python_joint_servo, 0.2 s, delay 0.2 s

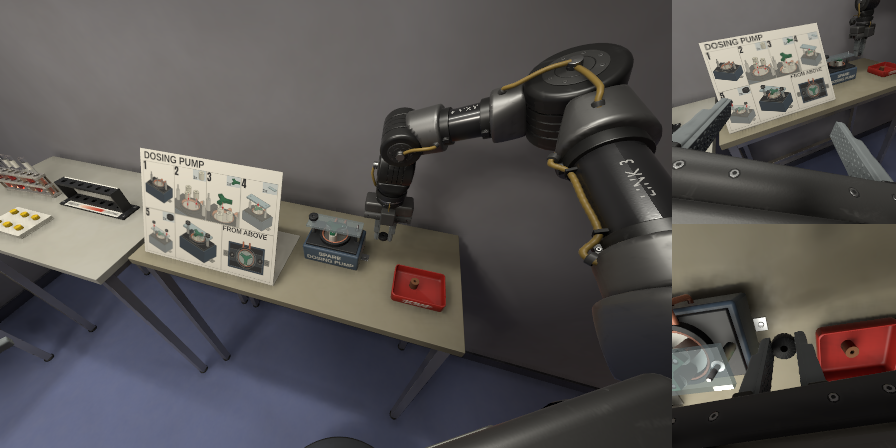R joints 108 27 -126 93 -62 15 0, 565 -258 962, 0 0 -100, -43 -90 0, 24. L joints 11 101 -57 106 34 40 -119, 446 468 1083, 63 -76 -15, -76 -56 -34, 110. Torso joints 768. Head -14 44. Camera 130 -19 1467, 70 -17 -70, -24 -97 0
right.servo_j([1.887, 0.471, -2.199, 1.624, -1.077, 0.255, 0.007])
right.gripper.move(0.024)
left.servo_j([0.195, 1.759, -0.990, 1.854, 0.588, 0.704, -2.077])
left.gripper.move(0.110)
torso.move(0.768)
head.move(-0.243, 0.769)

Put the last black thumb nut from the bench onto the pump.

right.servo_j([1.915, 0.464, -2.181, 1.622, -1.105, 0.283, -0.310])
right.gripper.move(0.013)
left.servo_j([0.195, 1.759, -0.991, 1.854, 0.589, 0.704, -2.076])
